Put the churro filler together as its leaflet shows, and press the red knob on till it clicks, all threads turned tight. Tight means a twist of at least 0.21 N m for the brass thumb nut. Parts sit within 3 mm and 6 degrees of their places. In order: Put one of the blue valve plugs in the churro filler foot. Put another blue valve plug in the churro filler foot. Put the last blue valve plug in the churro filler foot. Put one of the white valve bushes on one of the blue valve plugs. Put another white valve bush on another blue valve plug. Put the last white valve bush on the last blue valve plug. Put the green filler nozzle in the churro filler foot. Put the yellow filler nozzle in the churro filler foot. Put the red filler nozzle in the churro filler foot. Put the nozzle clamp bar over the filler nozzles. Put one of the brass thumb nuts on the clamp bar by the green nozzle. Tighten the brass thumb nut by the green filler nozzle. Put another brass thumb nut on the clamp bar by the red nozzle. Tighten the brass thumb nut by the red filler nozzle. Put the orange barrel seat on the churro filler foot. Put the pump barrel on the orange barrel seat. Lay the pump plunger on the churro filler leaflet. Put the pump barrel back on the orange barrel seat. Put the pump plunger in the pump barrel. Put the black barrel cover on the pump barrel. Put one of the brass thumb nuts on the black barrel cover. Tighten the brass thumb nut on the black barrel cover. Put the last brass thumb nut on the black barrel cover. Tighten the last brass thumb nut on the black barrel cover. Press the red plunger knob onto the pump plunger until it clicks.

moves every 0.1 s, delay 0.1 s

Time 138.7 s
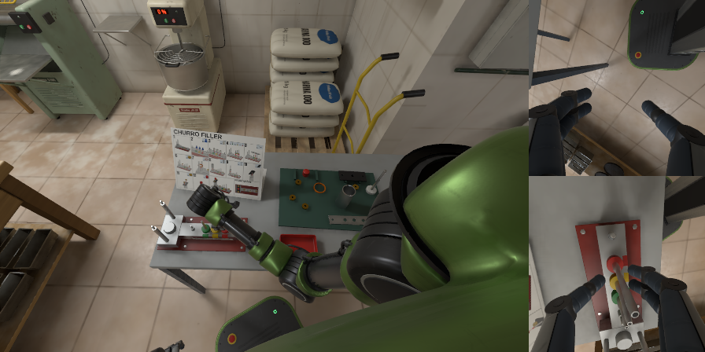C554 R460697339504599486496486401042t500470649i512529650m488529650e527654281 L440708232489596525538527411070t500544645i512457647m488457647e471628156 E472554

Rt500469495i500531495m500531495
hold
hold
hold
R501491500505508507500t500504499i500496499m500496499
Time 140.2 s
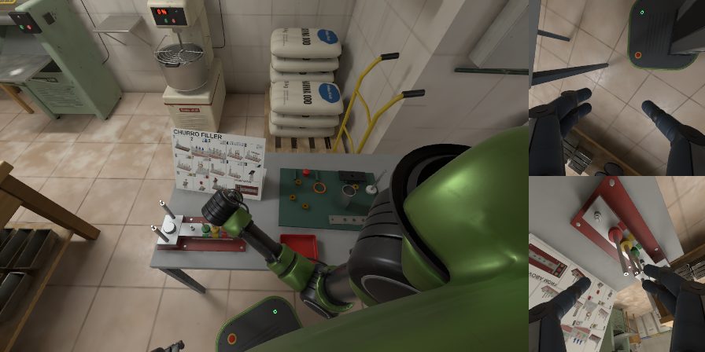C554 R463679341462590519435488425067t500457642i512542643m488540643e540656272 L440708232489596525538527411070t500544645i512457647m488457647e471628156 E472554

R519479511496537522500t500505499i500497500m500498500
R521483512495537522500t500504494i500496493m500497494
R522485514494536522500t500502493i500497493m500497493
R523488515494536522500t500501494i500498493m500498494
R524491515493536522500t500500499i500500499m500500499
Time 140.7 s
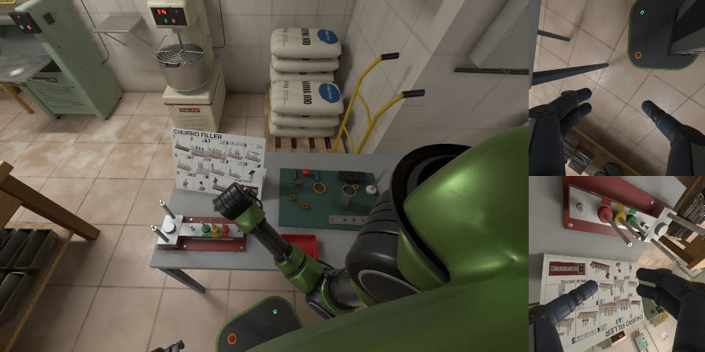C554 R470671346450578537414462465048t500467632i512532634m488532633e543656269 L440708232489596525538527411070t500544645i512457647m488457647e471628156 E472554

R525494516492536522500t500504499i500497499m500497499
R525496516492535523500t500501500i500499500m500499500
R526498517491535523500t500504498i500497498m500497498
R526500517491535524500t500498500i500500499m500501499
R526500517490534524500t500498500
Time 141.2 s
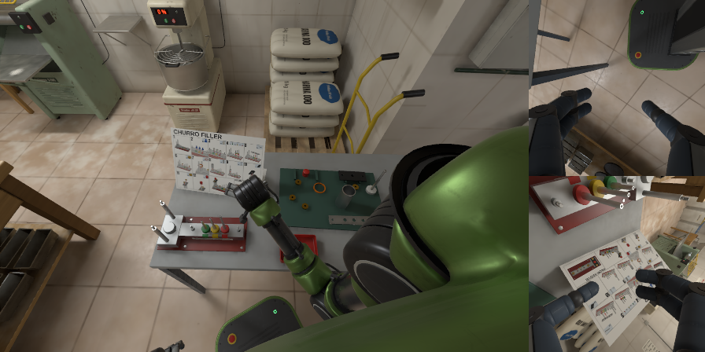C554 R479669353450567554424435510044t500469629i512531631m488530631e546656266 L440708232489596525538527411070t500544645i512457647m488457647e471628156 E472554

R526501517490534524500
R527501516489533524500i500501500
R527501516488533524500
R528501516488533525500
R529501515487533525500
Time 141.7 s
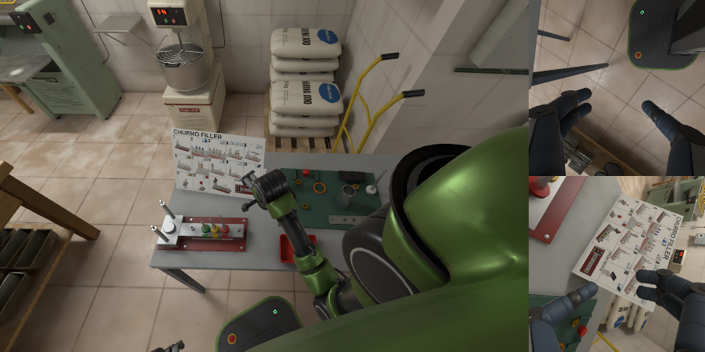C554 R490669360457560567462420547046t500468629i512531631m488531630e547656263 L440708232489596525538527411070t500544645i512457647m488457647e471628156 E472554

R529501514487533524500
R530501514486533524500
R530501513486533524500
R529500513487531523500
R522500509491523517500
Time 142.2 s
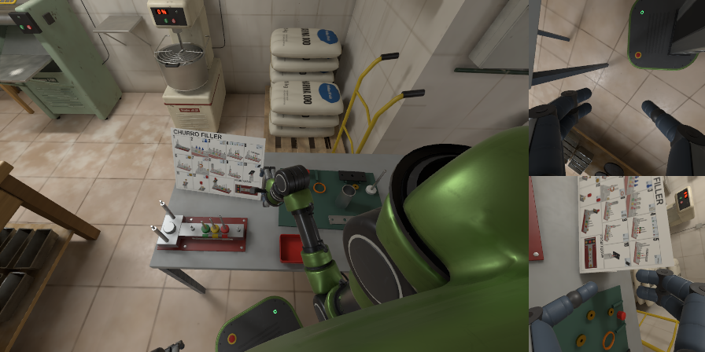C554 R501669365469560573515427567047t500468629i512531631m488531630e546656261 L440708232489596525538527411070t500544645i512457647m488457647e471628156 E472554

hold
hold
R501499500499502501500
R500499500
hold
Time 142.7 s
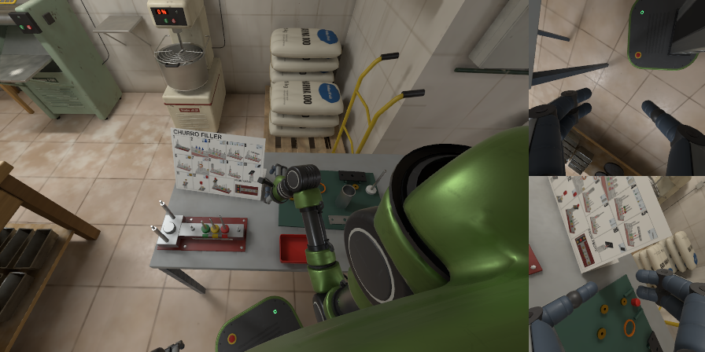C554 R507669368474562574539436567047t500468629i512531631m488531630e545656260 L440708232489596525538527411070t500544645i512457647m488457647e471628156 E472554

R500500500
R502500500500501501500
R510500503496510507500
R520500507492520514500
R528500509488528519500
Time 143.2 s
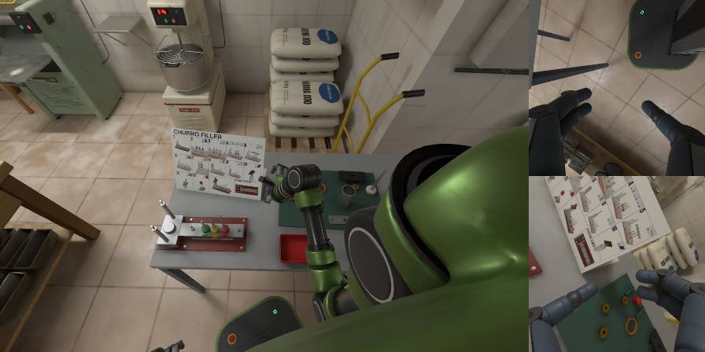C554 R509669368476563574544439566047t500468629i512531631m488531630e545656260 L440708232489596525538527411070t500544645i512457647m488457647e471628156 E472554

R532500509487532521500
R534499509486533522500
R535499508486534522500
R537499507487534522500
R538499505487535521500
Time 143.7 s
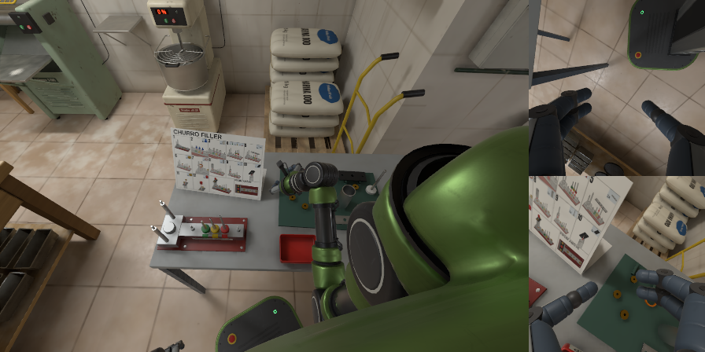C554 R521669372488571570583468546047t500468629i512531631m488531630e544656261 L440708232489596525538527411070t500544645i512457647m488457647e471628156 E472554

R539499504487536520500
R539499502487536519500
R541499501487536519500
R542499499488537518500
R544498498488538517500
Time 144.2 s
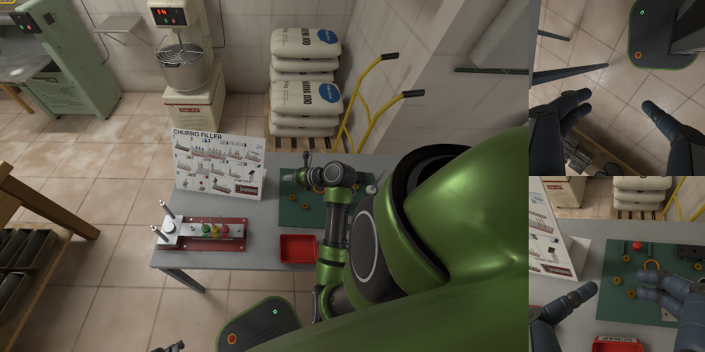C554 R537669373499581559600498504047t500468629i512531631m488531630e542656261 L440708232489596525538527411070t500544645i512457647m488457647e471628156 E472554

R546498496488538516500
R548498493489538515500
R550498491489539515500
R553497487489539514500
R556497484489540513500
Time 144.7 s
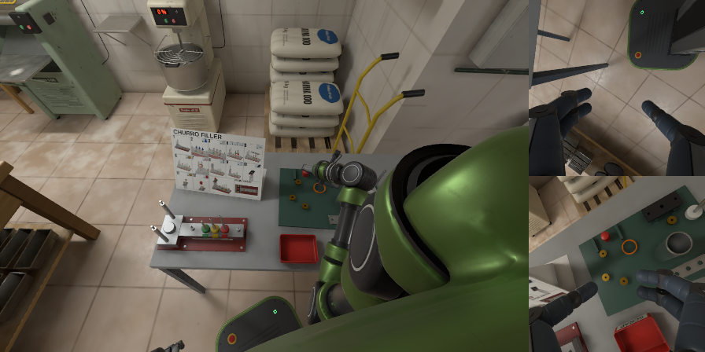C554 R556669370507590544587516453047t500468629i512531631m488531630e541656262 L440708232489596525538527411070t500544645i512457647m488457647e471628156 E472554

R560497480489540512500
R564499476489540511500
R567508472489539510500
R567519470490537509500
R561537472491534508500
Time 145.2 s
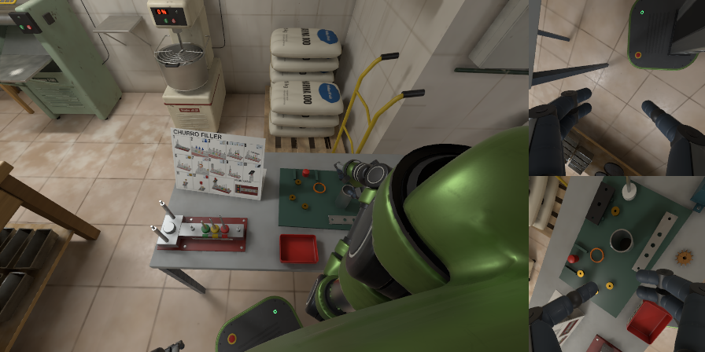C554 R580669361510596525547518414047t500468629i512531631m488531630e541656266 L440708232489596525538527411070t500544645i512457647m488457647e471628156 E472554

R552552475492531507500
R540566481492527506500
R529573486493523505500
R519574491493518505500
R511569494493513504500
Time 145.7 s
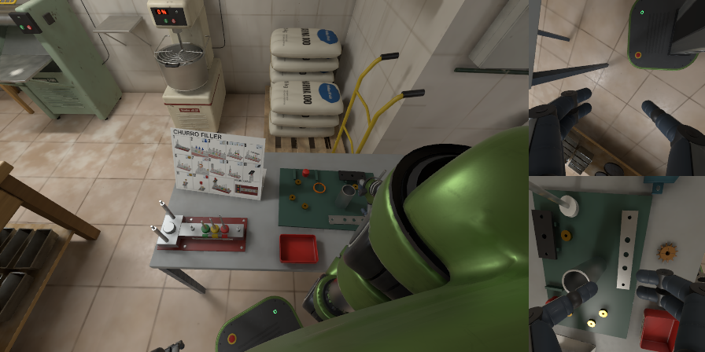C554 R598691352507599512509511401047t500468629i512531631m488531630e540656266 L440708232489596525538527411070t500544645i512457647m488457647e471628157 E472554

R506560497493510505500
R503550498492507505500
R502539499494504504500
R500529499495502503500
R500517500
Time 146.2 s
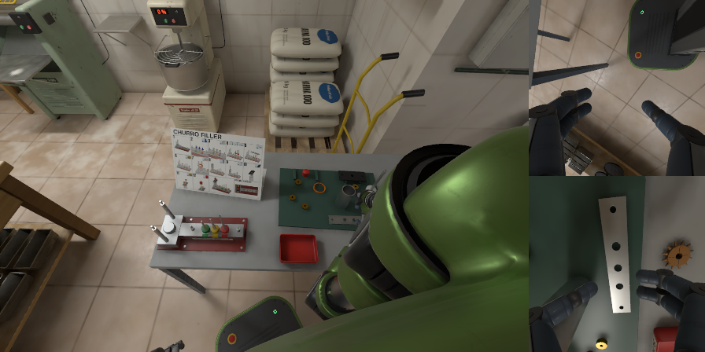C554 R600713351501600502497502400047t500468629i512531631m488531630e542656268 L440708232489596525538527411070t500544645i512457647m488457647e471628156 E472554

R499508500
hold
hold
hold
hold
R500508500
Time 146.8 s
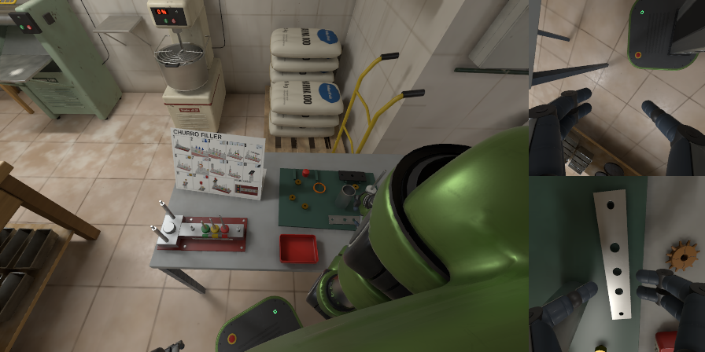C554 R600716351500600500496500400047t500468629i512531631m488531630e543656269 L440708232489596525538527411070t500544645i512457647m488457647e471628156 E472554

R500516499
R500522499
R500523499
R500518499
R500513499
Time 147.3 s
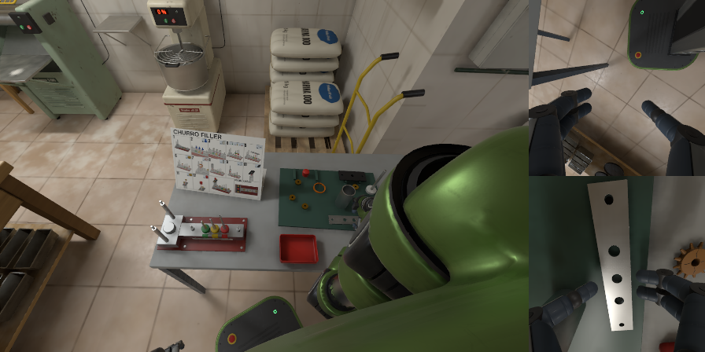C554 R600722351500600500496500400047t500468629i512531631m488531630e543656269 L440708232489596525538527411070t500544645i512457647m488457647e471628156 E472554

hold
R499503500
hold
Rt500504500i500496500m500496500
Rt500505500i500495500m500495500
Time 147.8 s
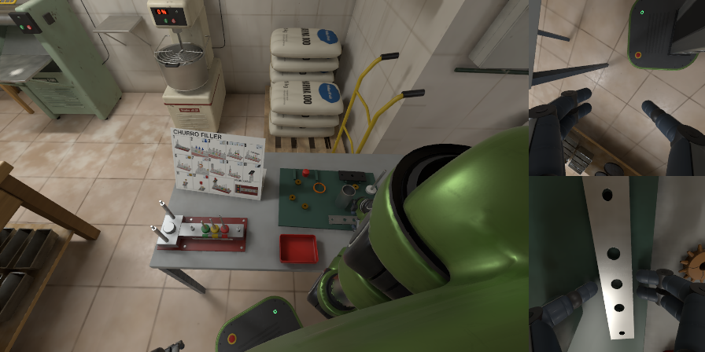C554 R600725351500600500496500400046t500468629i512531631m488531630e544656269 L440708232489596525538527411070t500544645i512457647m488457647e471628156 E472554

Rt500505500i500495500
Rt500505500i500495500m500495500
Rt500505500i500495500m500495500
Rt500505500i500498500m500495500
Rt500502499i500498499m500499500
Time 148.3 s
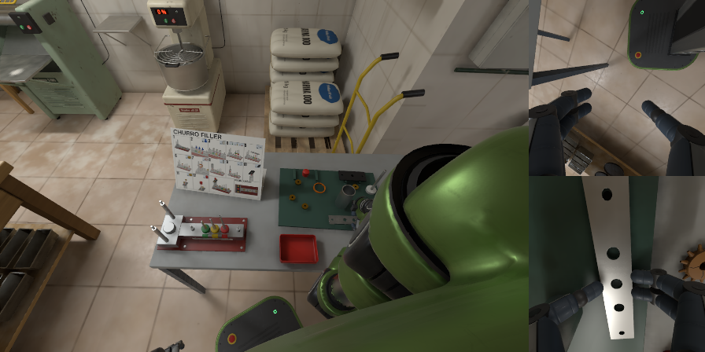C554 R600725351500600500496500400032t500475630i512525631m488524630e544656269 L440708232489596525538527411070t500544645i512457647m488457647e471628156 E472554

Rt500503498i500497498m500499499
Rt500503499i500496499m500497499
R500500500t500503499
hold
R500499500t500504499i500496499m500497499
Rm500496499
R500498500t500505498i500495498
hold
Rt500506497i500494498m500495498
hold
Rt500508496i500493497m500494497
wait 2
R499496500t500509496i500492497m500492497 L499498500
R499490500e499492499 L499492500e500492500
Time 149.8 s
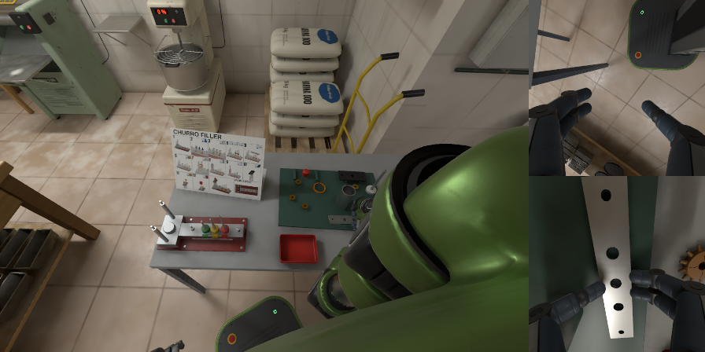C554 R600724351500600500496500400029t500477629i512523631m488523631e543656269 L440708232489596525538527411070t500544645i512457647m488457647e471628156 E472554

R499482499t500511495i500491497e499483499 L499484500e500483500
R500472499e499475499 L500474499e500475500
R500464499t500512494i500490496m500491496e499472499 L500467499e500471499
R500463500e499472499 L500466499e500470499
R500466500t500513493i500489495m500490495e499472499 L499469499e500471500
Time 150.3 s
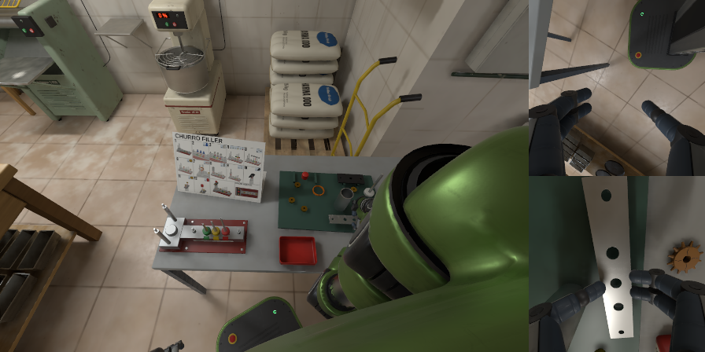C554 R600723351500600500496500400029t500478629i512523631m488523631e543657269 L440707232489596525538527411070t500544645i512457647m488457647e471629156 E472554

R499469500e500472499 L499471499e500472500
R499471500e500472500 L499473500e500472500
R499471500e500471500 L499473500e500472500
R500473499e500471500 L499475500e500472501
R500478499e500473500 L499480499e499475501
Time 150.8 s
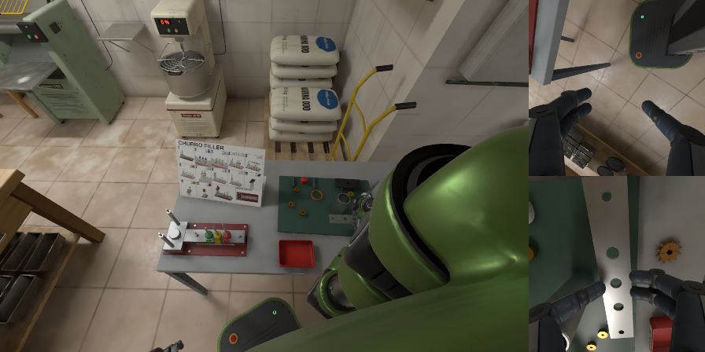C554 R600722351500600500496500400029t500478629i512523631m488523631e543658269 L440707232489596525538527411070t500544645i512457647m488457647e471629156 E472554

hold
hold
hold
hold
R499486500
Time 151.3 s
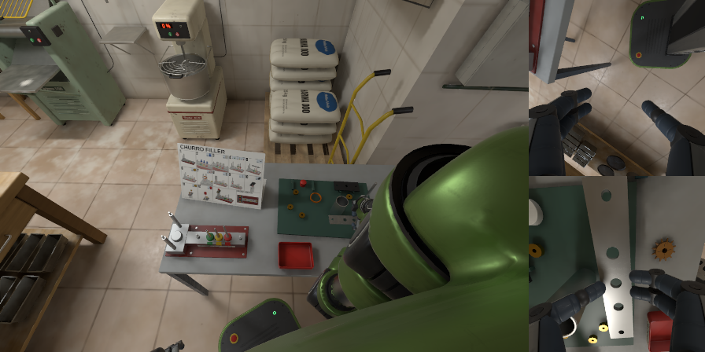C554 R600724351500600500496500400029t500478629i512523631m488523631e543656269 L440708232489596525537527411070t500544645i512457647m488457647e471628156 E472554

R498475500500499500500
R495465501499491500500
R489462502499480501500
R480467504500470500500
R472475507501463499500 L500500500
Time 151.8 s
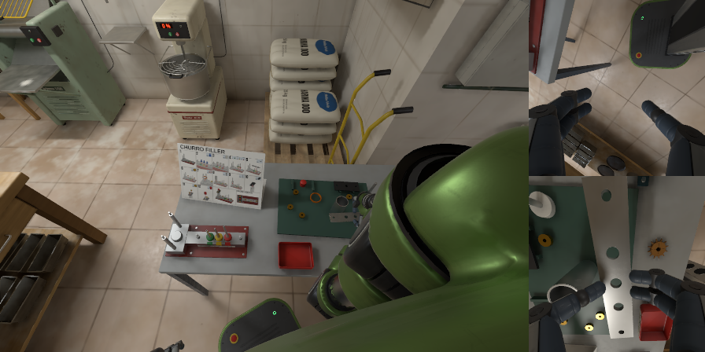C554 R599714351499600499508499400029t500478629i512523631m488523631e543656269 L440708232489596525537527411070t500544645i512457647m488457647e471628157 E472554

R466484508503460498500
R465491508505459497500
R464496507507458496500
R465499506508458495500
R466501507508458494500
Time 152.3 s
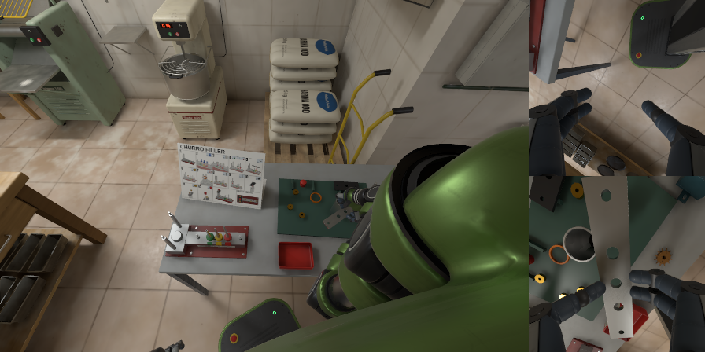C554 R586710354503600505558502419029t500478629i512523631m488523631e543656269 L440708232489596525538527411070t500544645i512457647m488457647e471628156 E472554

R469501506507461494500
R477501505505471496500
hold
hold
R498498500501498500500
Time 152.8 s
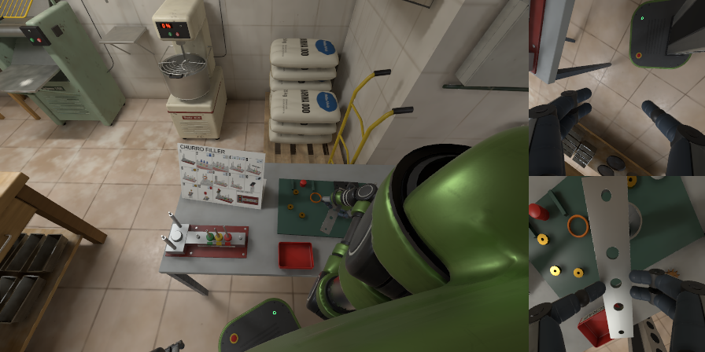C554 R577711357505599514586502450029t500478629i512523631m488523631e542656267 L440708232489596525538527411070t500544645i512457647m488457647e471628156 E472554

hold
R500498499
hold
R498499499500498500500
R490500501502488498500
R482502503504476495500
